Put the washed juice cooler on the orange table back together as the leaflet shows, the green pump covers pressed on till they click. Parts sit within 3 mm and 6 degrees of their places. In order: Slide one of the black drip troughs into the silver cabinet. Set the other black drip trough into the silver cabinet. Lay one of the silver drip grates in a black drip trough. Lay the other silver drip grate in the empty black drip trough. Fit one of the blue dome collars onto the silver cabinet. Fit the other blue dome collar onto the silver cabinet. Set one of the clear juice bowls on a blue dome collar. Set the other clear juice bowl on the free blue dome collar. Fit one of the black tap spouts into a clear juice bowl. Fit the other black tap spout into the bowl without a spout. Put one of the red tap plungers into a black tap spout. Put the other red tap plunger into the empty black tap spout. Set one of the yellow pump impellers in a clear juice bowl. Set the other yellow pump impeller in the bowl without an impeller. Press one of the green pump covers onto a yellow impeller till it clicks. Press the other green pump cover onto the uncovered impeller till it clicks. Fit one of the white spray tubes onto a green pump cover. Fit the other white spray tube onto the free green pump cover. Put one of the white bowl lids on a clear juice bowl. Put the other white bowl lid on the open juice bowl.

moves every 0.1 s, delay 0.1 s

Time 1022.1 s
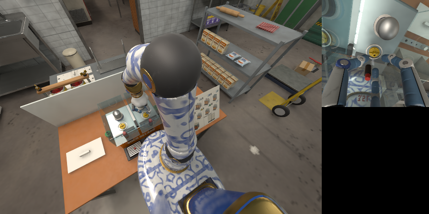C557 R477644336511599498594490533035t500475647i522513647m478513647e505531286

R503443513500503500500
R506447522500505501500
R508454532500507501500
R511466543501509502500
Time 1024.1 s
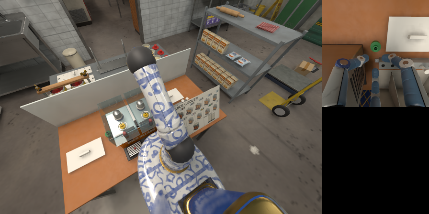C557 R490686384501600499600499500036t500474647i522513647m477513647e485560330

R501529499
R500515499
hold
hold
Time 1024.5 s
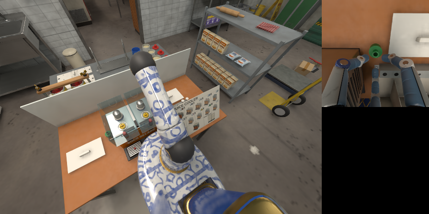C557 R490697384501600499600499500036t500474647i522513647m477513647e485568337

hold
R501511500
R501522500
R501525500
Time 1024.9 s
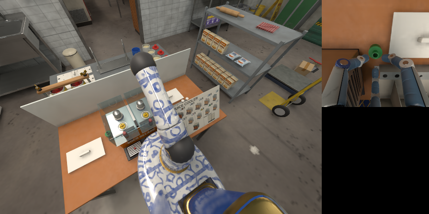C557 R491700384501600499600499500036t500474647i522513647m477513647e485569338

R501523500500501500500
R500519499
R500514500
R500507500
